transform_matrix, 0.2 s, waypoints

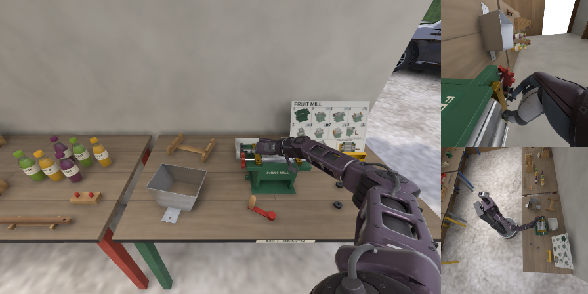R 567 -473 189, 66 -26 -71, 50 86 15, 19, tips 12 17 103, 13 60 105, 6 37 53, -9 36 47, -18 35 42. Base. Head -29 38. Camera 127 -46 690, 68 -38 -62, -49 -87 0
matrix: -0.566 0.495 0.659 0.567 0.451 0.855 -0.255 -0.473 -0.690 0.153 -0.707 0.189; gripper: 0.019; thumb: 0.012 0.017 0.103; index: 0.013 0.060 0.105; middle: 0.006 0.037 0.053; ring: -0.009 0.036 0.047; little: -0.018 0.035 0.042
base: 0.000 0.000 0.000
head: -0.508 0.672

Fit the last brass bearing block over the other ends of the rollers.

matrix: -0.565 0.495 0.661 0.554 0.453 0.855 -0.253 -0.469 -0.690 0.156 -0.707 0.220; gripper: 0.017; thumb: 0.013 0.018 0.104; index: 0.013 0.059 0.105; middle: 0.006 0.036 0.056; ring: -0.009 0.035 0.049; little: -0.018 0.035 0.043
base: 0.000 0.000 0.001
